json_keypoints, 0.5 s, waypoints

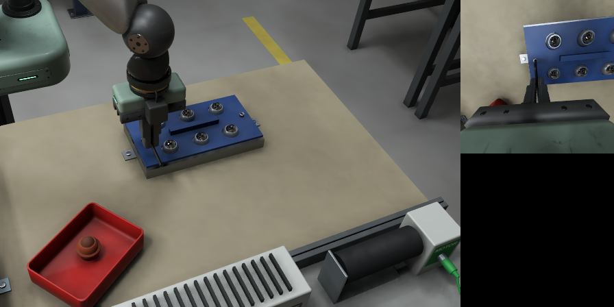R 499 271 69, 0 0 -100, 0 100 0, 4. Camera 1154 51 751, -60 36 -71, 42 90 9
{"arm": {"points": [498.6, 271.3, 189.5, 498.7, 259.5, 69.5, 498.7, 283.4, 69.5]}}

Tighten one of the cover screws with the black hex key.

{"arm": {"points": [496.3, 257.2, 189.6, 492.8, 247.9, 69.5, 500.0, 267.1, 69.6]}}
